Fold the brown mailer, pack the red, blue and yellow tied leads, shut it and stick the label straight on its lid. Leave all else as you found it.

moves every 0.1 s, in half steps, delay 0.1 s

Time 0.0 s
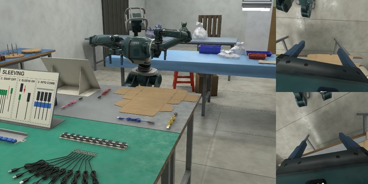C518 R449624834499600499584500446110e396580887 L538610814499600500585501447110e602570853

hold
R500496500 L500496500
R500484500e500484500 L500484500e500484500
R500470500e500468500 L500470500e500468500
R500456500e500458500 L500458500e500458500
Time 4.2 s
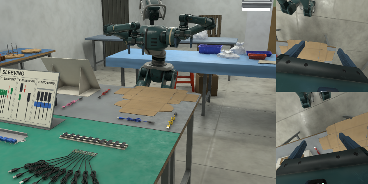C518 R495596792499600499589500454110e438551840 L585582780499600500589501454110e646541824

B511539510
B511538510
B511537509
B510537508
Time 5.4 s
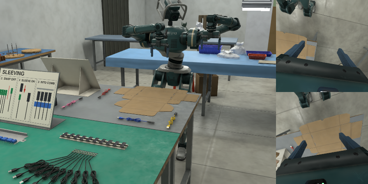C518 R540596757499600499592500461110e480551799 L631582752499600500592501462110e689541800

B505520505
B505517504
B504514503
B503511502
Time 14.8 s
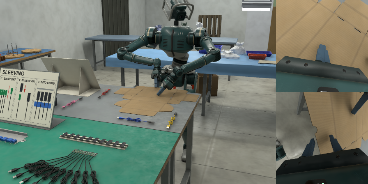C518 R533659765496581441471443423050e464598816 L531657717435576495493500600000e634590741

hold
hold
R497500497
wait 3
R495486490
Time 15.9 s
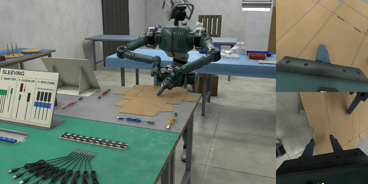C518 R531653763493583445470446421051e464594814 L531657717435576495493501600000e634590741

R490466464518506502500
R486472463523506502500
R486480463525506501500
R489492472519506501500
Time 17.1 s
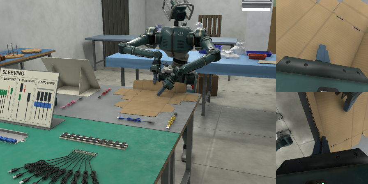C518 R528645754487594467467465412004e468584805 L531657716435576494493502600000e634590741

hold
hold
L528484506503504503500
R499508502 L552452502501506509500
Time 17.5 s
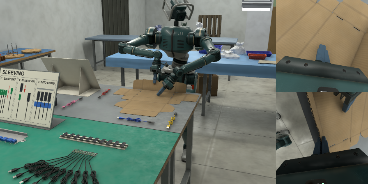C518 R528645754487593466468464412003e468584805 L533656717434575496494500600000e637590741

R498502499503500497500 L564430483500506513500
R503494499506498496500 L566436471500506513500
R517492513515498493500 L572448460499506515500
R534494530525500490500 L577458452499506515500
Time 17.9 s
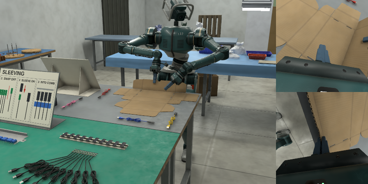C518 R528644754488594469468467411003e468583805 L545644713428569497497501600000e650587743

R541498539530502488500 L580468451499506515500
R541500539531502486500 L580474451499506515500
R539500538531502486500 L582486456497506514500
R537498537529502485500 L585500461497506514500
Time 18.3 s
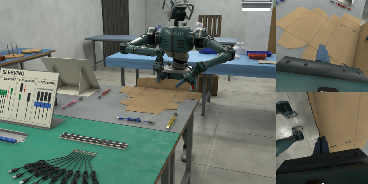C518 R536643761495599489465488407003e471584802 L563637702420560500502502600000e662590749

R524490534514502484500 L583516467500506513500
R510480531501500481500 L578526473500504513500
R500476530496500482500 L560538482498504510500
R500478528496502482500 L541548487497504508500
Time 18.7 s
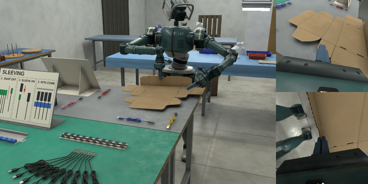C518 R540640769506600497464499407003e471585803 L581640696415552502505503600000e669595754

R500488517499502487500 L514552497
L493550506499500502500
L472540511e482516496
R502500501 L460528515
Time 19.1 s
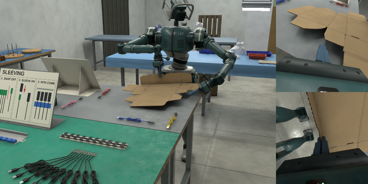C518 R540638772511599495464499407003e466585807 L582652696413549503506504600000e666601755

L448512519500500500500
L447498521
L471476510
L494458498
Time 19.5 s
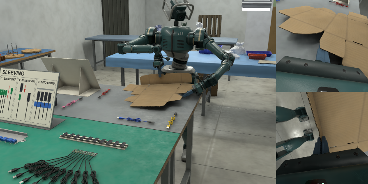C518 R540637772511599495464499407003e466585807 L572653699413549504507504600000e664602754

L498448493
R500502500 L490450498
R499506497502500501500 L476458502501504496500
R500510494503500503500 L464468506502506490500
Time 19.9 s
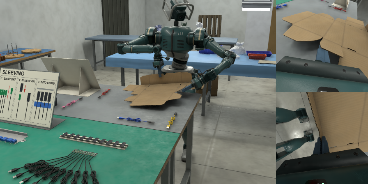C518 R540638771512599494464499407003e466585808 L570641699414550504507504600000e665597752

R500510489504500506500 L453484511502508488500
R500510489504500508500 L450496514502508490500
R500510487504498508500 L454512515502510490500
R501512485504498508500 L457524512502510490500
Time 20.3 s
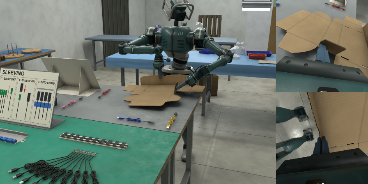C518 R540640769508600496463500407003e468585806 L561640701418557509513502599000e659594749

R502512484504498508500 L458530510500510489500
R501512485504498508500 L458532510500512489500
R500512487502498505500 L459530513499512491500
R502510490501498503500 L461532513498510493500
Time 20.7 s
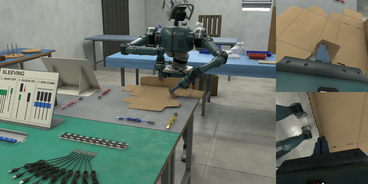C518 R540643766500600500463500407003e473585801 L551647704425563517523501597000e645596745

R500506494 L471540515498512493500
L480544514498512493500
L491530507500508496500
hold
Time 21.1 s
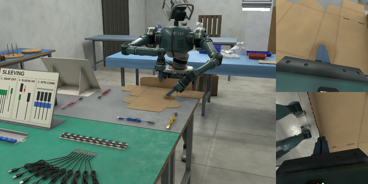C518 R540643765499600500463500407003e474585800 L546654706429567522530500595000e639598744

hold
L531468490
L563436480e557462495
L575422483501502503500e565456498
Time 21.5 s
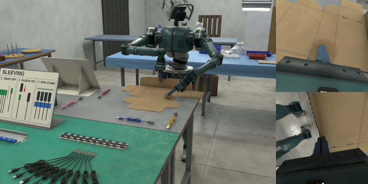C518 R540643765499600500463500407003e474585800 L553648704429567522530500595000e644594744

L570430496
L566444518501504503500
L564460541501504503500
L559476564
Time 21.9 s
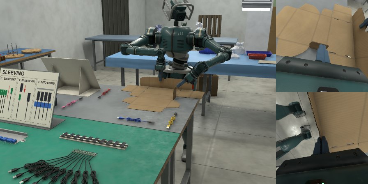C518 R540643765500600500463500407003e474585800 L566636706428566524532501595000e655589745

L557486583503502503500
L555492593
L556494595503504503500
L554496597
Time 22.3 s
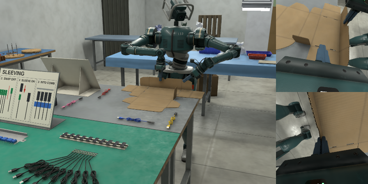C518 R540643765500600500463500407003e474585800 L578633724428564525533500594000e674586755

L553500594501504503500
L547512588501504503500
L538528576
L528552564503502503500
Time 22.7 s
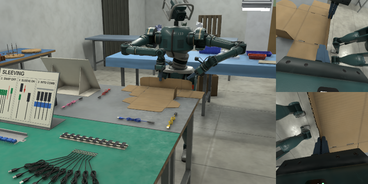C518 R540643765500600500463499407003e474585800 L589634744427563527535501594000e689582768

L517568547
R503498499501500498500 L511556510502502501500
L505540476
L495524456e476514472
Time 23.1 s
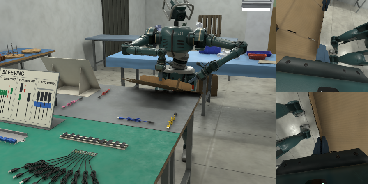C518 R541644765498600500464499407003e475585799 L593644749426560529537500593000e692583772

L485520448499500497500
L474514450
L465512455
L457504471
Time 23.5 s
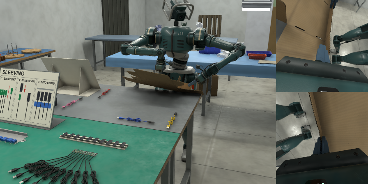C518 R541643765502600500465500406003e473585801 L588647740427561529537500593000e685587765

L453500483
L452500486
L453500489
R498502499 L452500493
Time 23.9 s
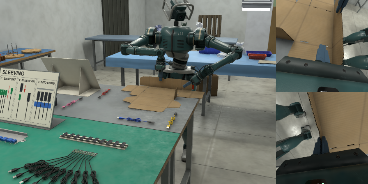C518 R541643765501600500464500407003e473585801 L578647737427561529537500593000e678590759

L453500500
L458500515
L464498527
L474498537
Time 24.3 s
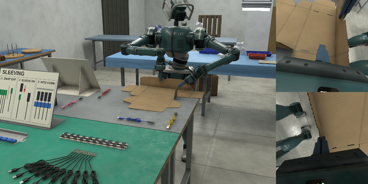C518 R540643765501600500464500407003e473585801 L569648739427561529537500593000e674592756

L480498544
L487496546e504490500
L492494544
L497494526
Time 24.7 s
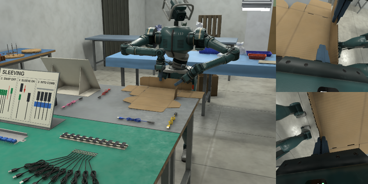C518 R540643765501600500464500407003e473586801 L565647748427562529537500593000e673591756

hold
L500500500
hold
L503494497
L518466479502500505500
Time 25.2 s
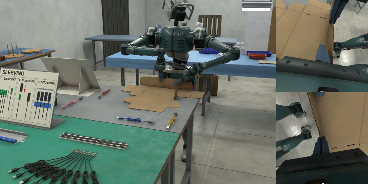C518 R540643765501600500464500407003e473586801 L565646750427562529536500593000e674591756

L533438457504500512540
L540438438506500513540
L534452425506502513540
L527472410506502513540
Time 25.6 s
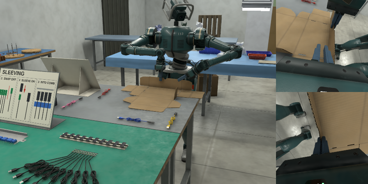C518 R540643765501600500464500407003e473586801 L573633737421554531537500593021e678588759

L519490403506500513540
L505504400505500515540
L491516403503500514540
L476530410504500512540e416528461
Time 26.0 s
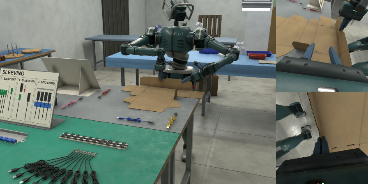C518 R540643765501600500464500407003e473586801 L575633719417544533537500593053e672592755

L463536420505498510540
L456538441504498508538
L452536463500500504500
L450532486499500502500
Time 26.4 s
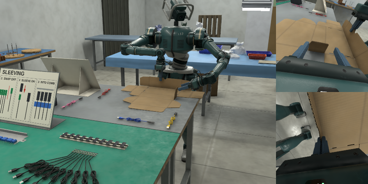C518 R540643765501600500464500407003e473586801 L567640704414536535537500593089e653598748

L449530505
L450530516
L454524519
L478508530
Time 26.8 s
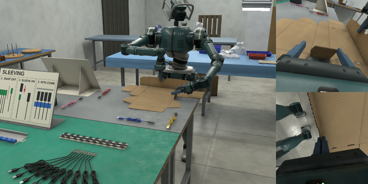C518 R540643765501600500464500407003e473586801 L556646705413536535537500593104e642602746

L504488540501500503494
L517474540
L515468542502500505488
L515470546504500506500
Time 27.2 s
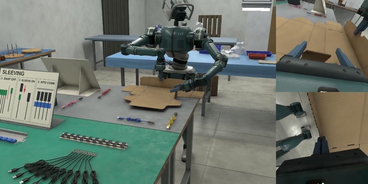C518 R541643766501600500466501406003e473586801 L557642713412534534536501593092e652602749

L516476550506502507489
L517484553505502508500
L517494557505502508488
L519508558506502507500
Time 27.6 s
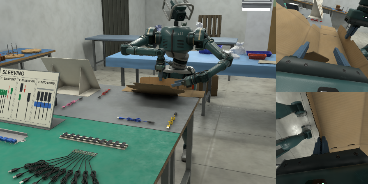C518 R541643766501600501467502406003e473586801 L559636722410528534536502593078e660602752

L521524559506502502489e537502522
L519540554
L518552545
L512550526
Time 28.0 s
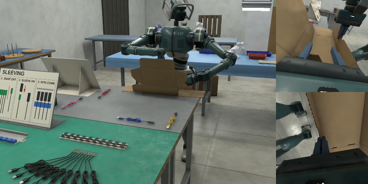C518 R541643766501600500466501406003e473586801 L563636733409525534537505593062e669602757

L509544505
hold
hold
hold
L509520486510498484500
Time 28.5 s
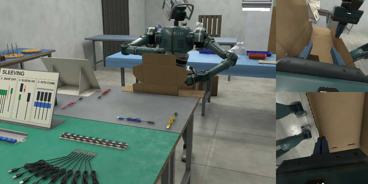C518 R541643766501600500466501406003e473586801 L563637736409525535537506593061e671602759

L516500480508496479500
L527482480504494478500
L537468492501496481500
L550464508497498484500
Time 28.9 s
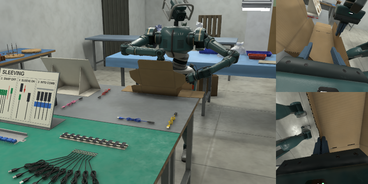C518 R540643765501600500465501406003e473586801 L568634732413536532535501594062e673597758

L561474520495498483460
L564486534495498483460
L567496550495498483460
L566506565495498483460
